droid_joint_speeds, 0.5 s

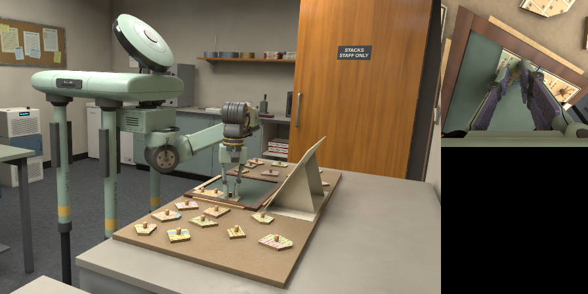R joints -51 107 65 125 61 99 -18, 554 -101 49, 0 0 -100, -89 -46 0, 19. Torso joints 600. Base. Camera 950 -1096 403, -40 90 -20, 91 41 4

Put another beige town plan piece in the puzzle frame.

[-0.32, -0.01, -0.22, -0.07, -0.12, 0.20, 0.29, 0.72, 0.001, 0.000, 0.000, 0.000]
